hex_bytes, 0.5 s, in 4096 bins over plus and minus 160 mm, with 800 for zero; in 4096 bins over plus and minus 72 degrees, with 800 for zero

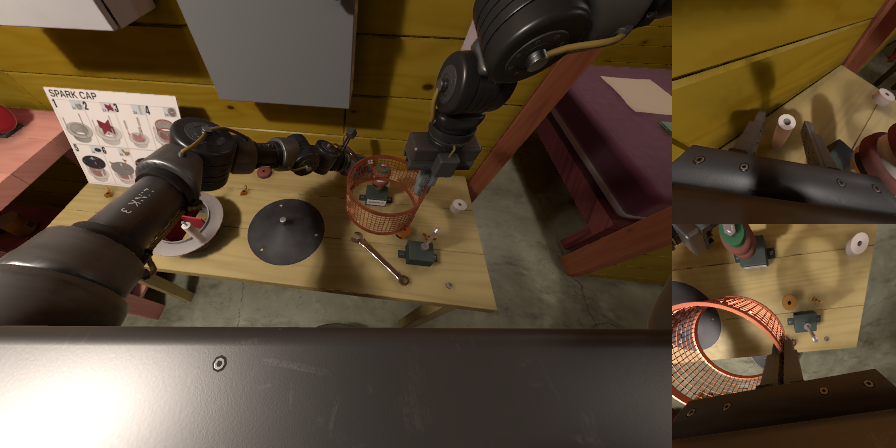R 182 363 314, 0 100 0, 100 0 0, 3. L 113 552 583, 73 53 43, 51 0 -86, 50. Base. Camera 619, 0 85 52, 100 0 0

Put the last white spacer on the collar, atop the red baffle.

800800800800800800FFF80B801800800800800D88800800800
